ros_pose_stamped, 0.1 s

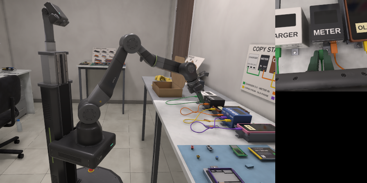R 653 336 53, 47 20 -86, 39 -92 0, 11. Base. Camera 596 -755 382, -31 91 -27, 94 33 4
pose: {position: {x: 0.6527, y: 0.3363, z: 0.0527}, orientation: {x: -0.945, y: -0.194, z: -0.258, w: 0.051}}
gripper: {position: 0.0106}
base: {forward: 0.0000, left: 0.0000, turn_left: 0.000}

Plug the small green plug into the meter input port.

pose: {position: {x: 0.6585, y: 0.3391, z: 0.0536}, orientation: {x: -0.947, y: -0.195, z: -0.249, w: 0.049}}
gripper: {position: 0.0005}
base: {forward: 0.0002, left: 0.0001, turn_left: 0.000}
